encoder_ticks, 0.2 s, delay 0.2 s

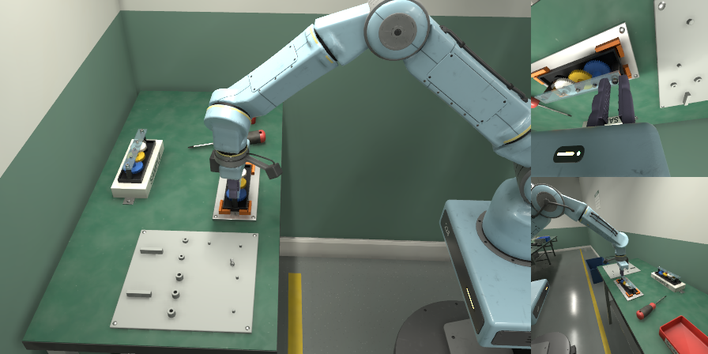R joints 12 47 11 83 -26 59 -6, 654 -55 62, 1 0 -100, 13 99 0, 13. Torso joints 438. Base. Camera 555 698 741, 3 -76 -65, -100 -4 0
2182,2588,2171,2994,1751,2714,1982,13,438,0,0,2048

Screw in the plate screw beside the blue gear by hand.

2272,2600,2318,3009,1609,2735,1472,13,437,0,0,2048
